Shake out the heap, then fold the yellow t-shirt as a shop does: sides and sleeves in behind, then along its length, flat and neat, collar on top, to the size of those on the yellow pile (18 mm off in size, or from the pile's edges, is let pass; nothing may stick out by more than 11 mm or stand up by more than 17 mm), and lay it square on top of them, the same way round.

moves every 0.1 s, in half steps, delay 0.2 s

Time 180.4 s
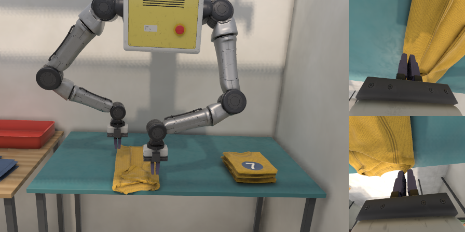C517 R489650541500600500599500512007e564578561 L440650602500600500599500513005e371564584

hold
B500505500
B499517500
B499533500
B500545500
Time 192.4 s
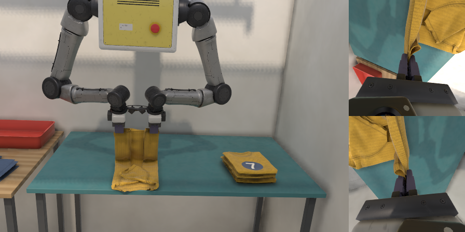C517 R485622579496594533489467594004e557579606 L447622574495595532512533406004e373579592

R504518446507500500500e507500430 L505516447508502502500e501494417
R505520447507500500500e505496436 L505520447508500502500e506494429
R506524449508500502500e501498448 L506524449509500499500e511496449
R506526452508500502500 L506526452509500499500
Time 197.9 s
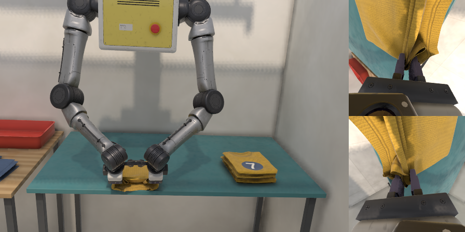C517 R489659543494582557491442581020e541580567 L450659539493582557509558419021e398579555

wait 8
R500494493 L500494493
R501488486 L501488486
R502486480e497498495 L500486481
R501486483 L501486483
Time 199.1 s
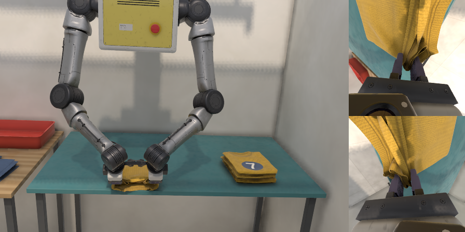C517 R489658542494582558491442581020e541580566 L450658537493582557509558419021e398579554

R501486486 L502486485
R502486485497500499500 L501484486497500499500
R506478494490500499500 L494478494490500499500e473502514
R507472512482500497500 L487472510483500499500
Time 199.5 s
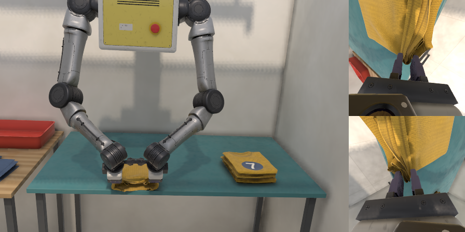C517 R489655538494583556491443582020e541579565 L451655533494583556509556418021e398578552

R508468525477500497500 L486468523477500497500
R509468523476500499500 L485468521475500497500
R509466518476500499500 L485466518476500496500
R509468523477500497500 L486468523477500497500
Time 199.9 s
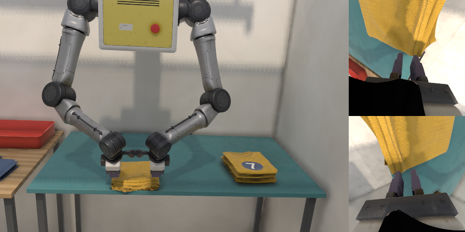C517 R491649542495590544490456589020e551579572 L448649537495590543510543410021e386578559

R511478540477500497500 L484478538477500497500
R512490558477500497500e538496561 L481490556477500497500
R512496570477500497500 L480496566477500497500
R510498569477500497500 L478496567477500497500e456494562
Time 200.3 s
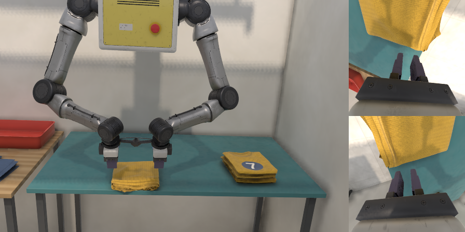C517 R493644550497596527489472596020e560578582 L445644544497596527511527404021e375577566

R512496565476500499500 L478496563477500497500
R510496566477500497500 L479496565477500497500
R511496568476500496500 L480496566477500497500
R510496562477500497500e520488560 L481496561477500497500
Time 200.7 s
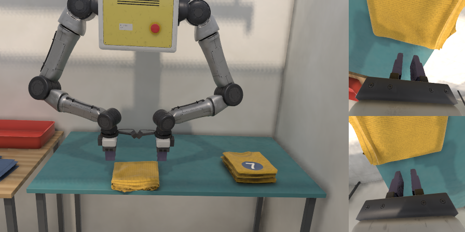C517 R496643564499599511489489599020e567575594 L440643558499599510511511401021e366575579

R506496541486500499500 L486498539
hold
hold
L500500496500500500500
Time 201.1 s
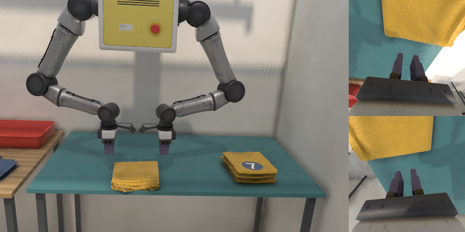C517 R497642573500600500489500599020e570574603 L437642567500600500511500401021e361573586

hold
L501500502
R496506505500500500487 L506506506500500500486
R485518518500502500500 L510518520
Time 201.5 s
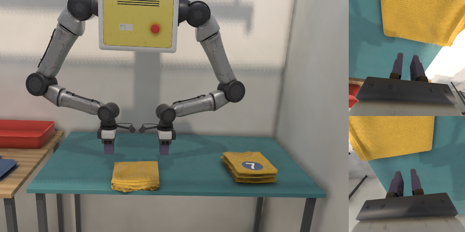C517 R497642573500600500489500599020e570574603 L437642567500600500511500401021e361573586

R478528530 L514528531500502500500
R475530532 L515530536
R474530530 L518530533
R474530530502502499500 L517530532e521510527
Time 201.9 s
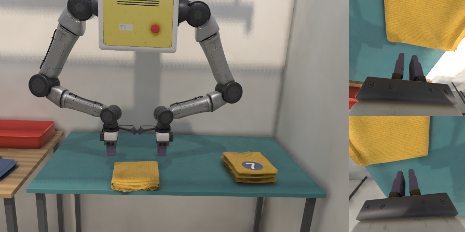C517 R493647578500600500490500599004e566575605 L440647572500600500510500401007e364575589

R474528530 L515528533498502501500e521508527
R476528529 L516528534e521508522
R480526524 L513528525e518506515
R488524512 L508524514
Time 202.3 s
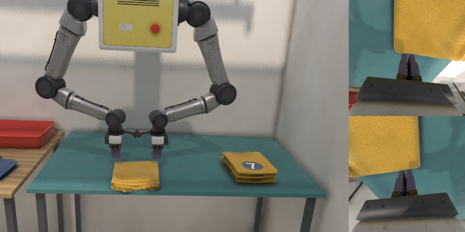C517 R487654585500600501491500600004e560578607 L444654580500600499509499400004e369577594

R495522503 L503522505
R498522501 L501520502
R498520504 L501520502
R497520502 L501522502
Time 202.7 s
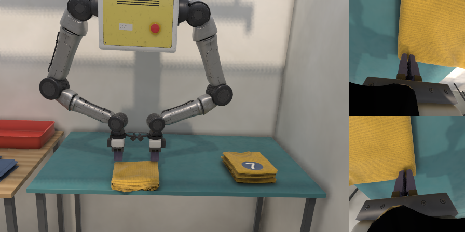C517 R486658586500600500491500600004e557579608 L445658581500600499510499400004e372578595

R498520501 L502522503
R498522501 L502522503
R499516506 L500516504
R497508507
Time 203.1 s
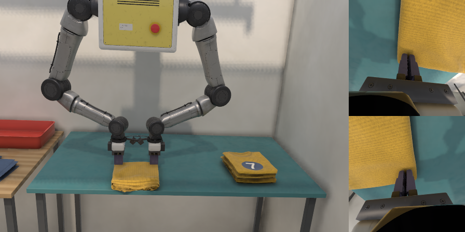C517 R485663586500600500491500600005e555579607 L445663582500600499510499400004e374579594

R500502507 L500500504
R501500509 L501500506
R501500509 L500500507
R499500510
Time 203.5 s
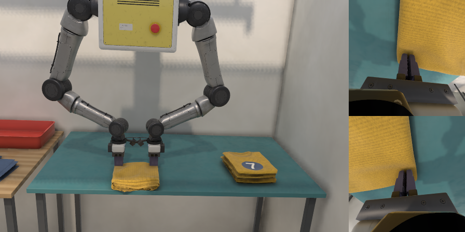C517 R485664588500600500491500600004e554579608 L445664583500600499510499400004e374579595

R498500508 L498500504
R499500510 L500500504
L500500504
R500500504
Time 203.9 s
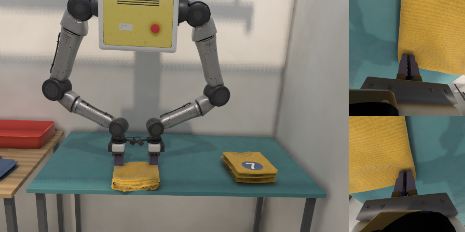C517 R485664589500600500491500600004e554579609 L445664583500600499509499400004e374579595

hold
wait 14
L500500504
R500502500 L500502507502500499500
L500502507
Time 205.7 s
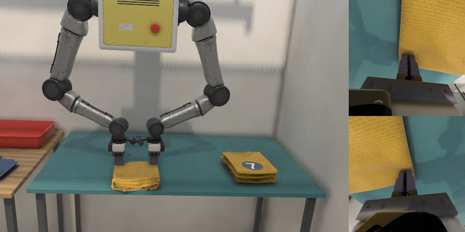C517 R485664590500600500491500600005e554579609 L445664584500600499509499400004e374579595

L499502506
R497504499 L499504506
R498508501 L499508503
R500510500 L500510500
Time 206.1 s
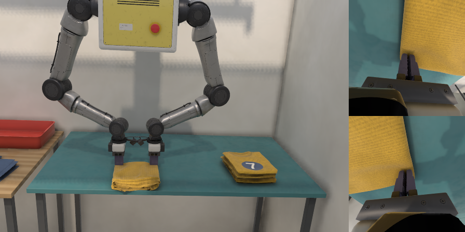C517 R485664590500600500491500600004e554579609 L445664585500600500509500400004e374579596

R500510500 L500510500
R500510500 L500510500
R500512500 L498510501
R501512502e494502506 L498510501
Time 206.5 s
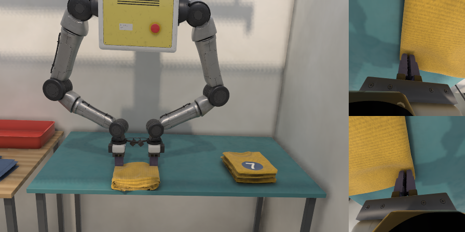C517 R485665590500600500491500600004e554579609 L445666585500600500509500400004e374579596

L498510501
hold
hold
hold
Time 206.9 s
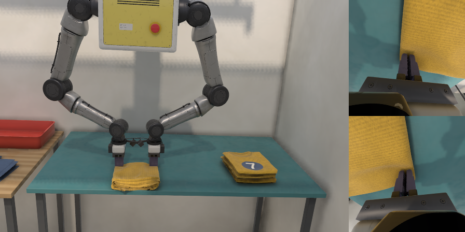C517 R485666590500600500491500600004e553579609 L445666585500600500509500400004e374579596

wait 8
L501488502
L506470501
L519464505
L532470506e519506512
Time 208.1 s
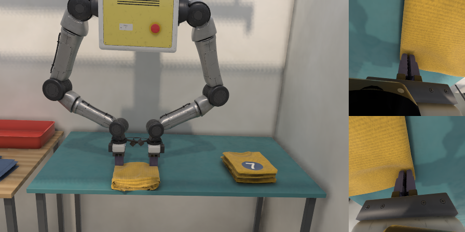C517 R485666590500600500491500600004e553580609 L445663585500600500509500400004e374579596

L542490507
L541510505
L527520502
L510522501
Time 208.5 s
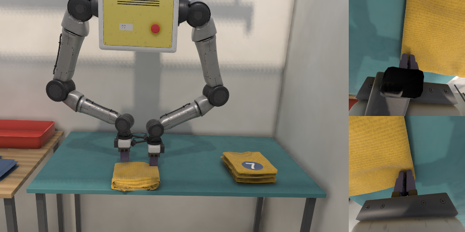C517 R485666590500600500491500600004e553580609 L453660586500600500509500400004e379581597

L500522500
L500522500
L500522500
L498522501
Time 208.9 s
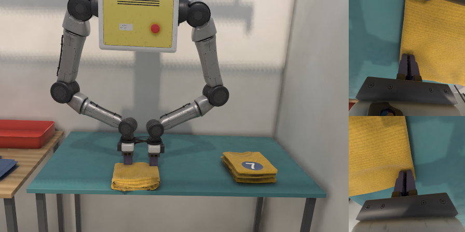C517 R485666590500600500491500600004e553580609 L455665587500600500510500400004e383582597

L498516501
L498516501
hold
hold
hold
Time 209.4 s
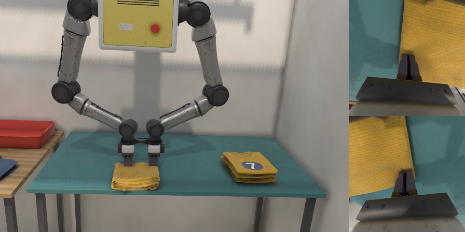C517 R485666590500600500491500600004e553580609 L455666586500600500509500400004e383582596

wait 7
R501510502 L498514501
R500498500 L495500503
R498486501 L492484502
R496476500 L490470504502500499500
R493470500 L489462505
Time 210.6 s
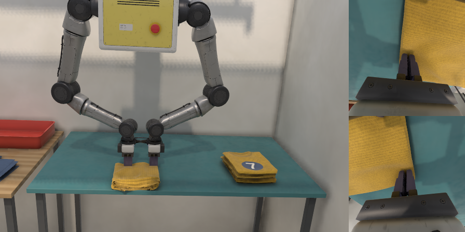C517 R484663590500600500491500600004e554580610 L454664587500600500509500400004e382582597

R487474498498500501500 L480470510502502499500
R478482499 L469482514500504500500e468486520
R470486497 L462488519500504500500
R467488497 L460488522500504500500
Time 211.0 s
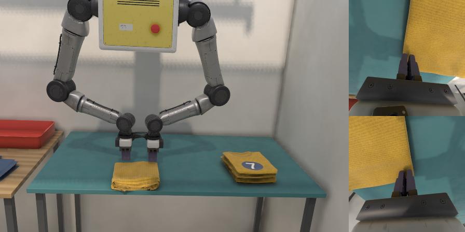C517 R482659590500600500491500600004e554579610 L450658588500600500508500400004e376580599

R456502494 L452498529
R445516494 L449510539
R457524498 L462514530
R483526499 L486512511
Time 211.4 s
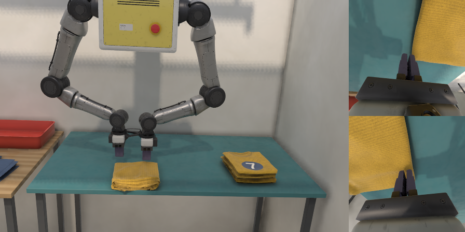C517 R473659589500600500491500600004e546582609 L441657595500600500506500400004e368576602

R503526498e485502502 L504510502
R501524497 L504510502
R496524500500500500500 L498510504
R497524499 L498510501
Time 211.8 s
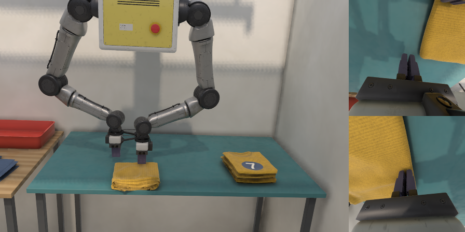C517 R470665589500600500491500600005e542583608 L439660597500600500506500400004e367575603

hold
R500510500
L498500501
hold
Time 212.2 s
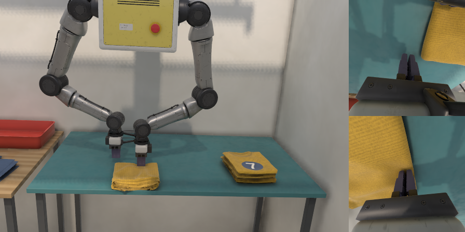C517 R470666588501600500491500600004e540583608 L439661597500600500506500400004e367575603

hold
hold
R502482503 L501502497500502500500
R508458509502502503500 L502506496
R528456527502504503500 L514510496
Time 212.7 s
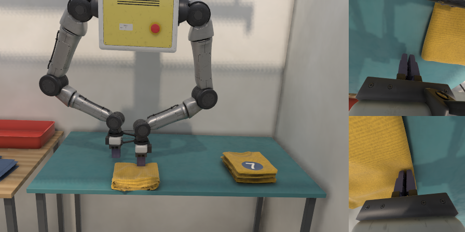C517 R470665588501600500491501600004e541583608 L439661597500600500506500400004e368575603

R549470545501506502500 L524516497
R558498553 L530518496
R553522548500502500500 L527518495
R533530527 L518514491
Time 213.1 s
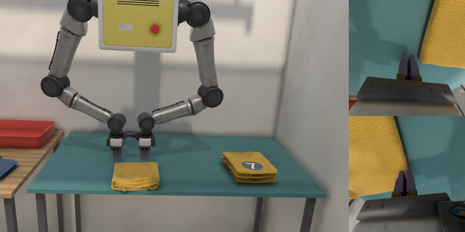C517 R477658595499600500494499600004e552580612 L442663596500600500505500400004e372577602

R516530507e501498506 L507510493
R507528496 L502508492
R504526495 L502506492
R504516491 L503504489
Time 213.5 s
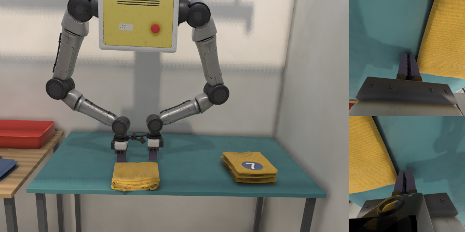C517 R484665600499600500494500600004e554579614 L446666595500600500505500400004e375579601

R502506485 L502502487
R500500481 L501500486
R500500481 L502500485
R500500481 L502500485
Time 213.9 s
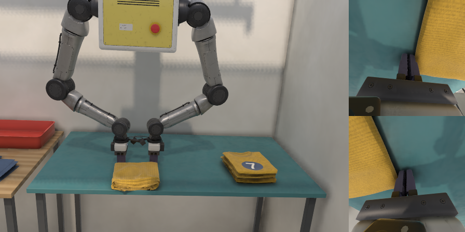C517 R484667597499600500494500600004e553579612 L446667592500600500505500400004e376579600

R502500480 L500500484
R502500480 L500500484e503502501
R502500480 L501500486e504502500
R500500481 L502500487
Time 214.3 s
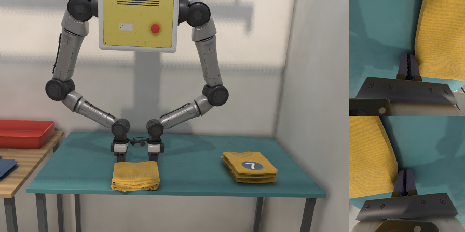C517 R484667593499600500494499600004e553580610 L446667589500600500506500400004e376580598

R500500481 L501500483498500501500
R500502481 L500500484
R502500480 L502500487
R502500480 L501500486
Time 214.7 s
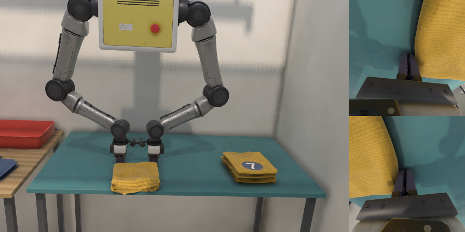C517 R484667589499600500494500600004e553580607 L446667586500600500505500400004e377580597

R500500481 L501500486
R501500490 L501500490
R501500497
hold
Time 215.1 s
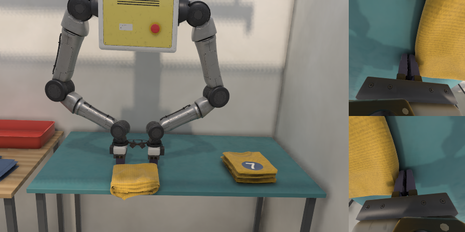C517 R485667585499600500494500600004e553580605 L447667583500600500505500400004e377580596

hold
hold
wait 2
R500500496 L501500497
R499500491 L501500494
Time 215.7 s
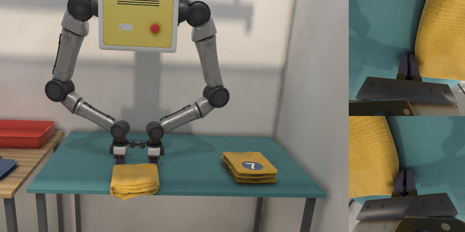C517 R485667585499600500494499600004e553580605 L447667583500600500505500400004e377580596

R499500487499500498500 L500500493
R502500487 L500500493
R500500488 L499500494
R502500492
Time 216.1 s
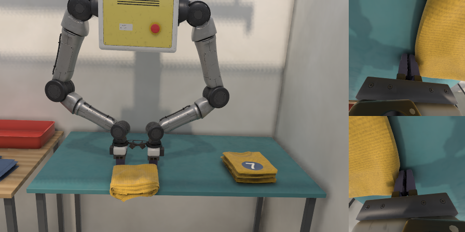C517 R485667583500600500494500600004e553581604 L447667582500600500505500400004e377580595

R499496503 L500496504
R499486514 L500486512
R500466516e514494519 L498468513
R502452503e519492516 L498452504502500499500
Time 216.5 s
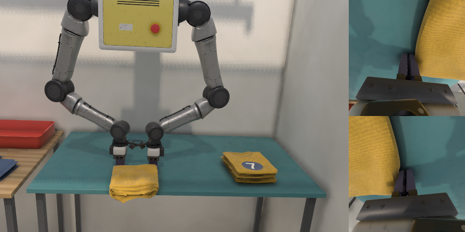C517 R485665584500600500494500600004e554580604 L447665583500600500506500400004e376580595

R502454485 L498454485
R503468470 L496468467
R504492465 L498492462
R505514469 L500514469
